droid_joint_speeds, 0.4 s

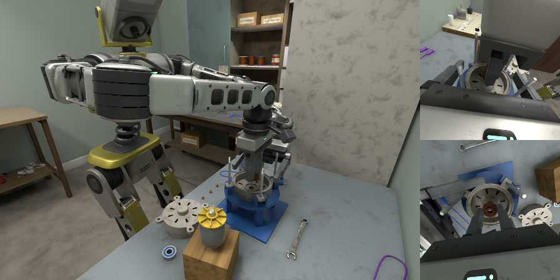R joints 91 21 -98 83 -88 82 73, 486 -66 126, 0 0 -100, -19 -98 0, 31. L joints 73 22 -96 66 -19 52 -99, 489 -59 132, -17 -93 -31, -98 19 -1, 110. Torso joints 417. Base. Camera 592 -540 426, -41 83 -39, 90 43 -2

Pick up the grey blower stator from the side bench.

[0.26, 0.05, 0.16, 0.03, 0.21, 0.28, 0.00, 1.00, 0.10, 0.31, 0.06, 0.11, -0.01, 0.22, 0.05, 0.00, 0.000, 0.000, 0.000, 0.000]
